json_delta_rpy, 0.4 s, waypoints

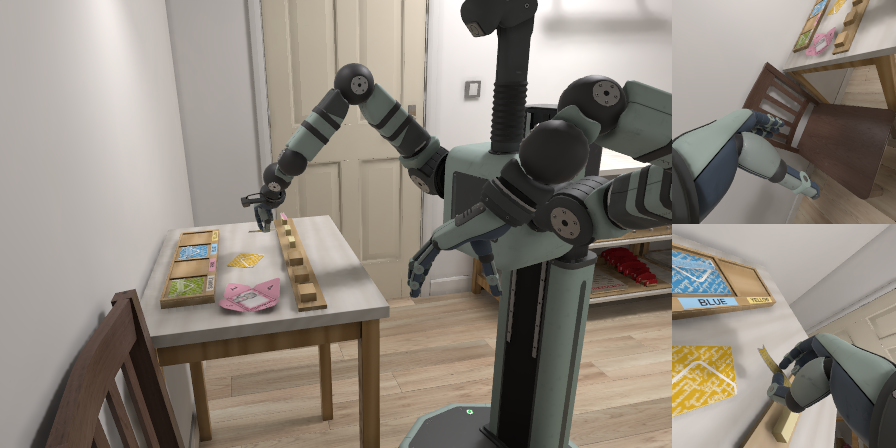R 452 -451 59, 1 -7 -100, -1 -100 7, 2, tips 15 28 91, 16 48 92, 5 37 58, -8 34 52. L 436 305 202, -1 0 -100, -77 64 1, 81, tips 13 10 103, 18 -89 104, 3 -89 105, -11 -90 102. Base. Camera 821 741 476, -42 -85 -31, -89 45 -3

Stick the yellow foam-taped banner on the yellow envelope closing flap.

{"right": {"position": {"x": 32.3, "y": 23.1, "z": -1.7}, "rotation": {"roll": -0.1, "pitch": 0.2, "yaw": 31.6}, "grip": 0.01, "thumb": {"thumb_x": 0.1, "thumb_y": 1.5, "thumb_z": -0.3}, "index": {"index_x": 0.4, "index_y": -2.5, "index_z": -1.3}, "middle": {"middle_x": 0.0, "middle_y": 0.0, "middle_z": -0.1}, "ring": {"ring_x": 0.0, "ring_y": 0.0, "ring_z": 0.6}}, "left": {"position": {"x": -0.1, "y": -0.7, "z": 0.3}, "rotation": {"roll": -0.3, "pitch": -0.2, "yaw": 0.0}}, "base": {"forward": -0.1, "left": -0.5, "turn_left": 0.0}}
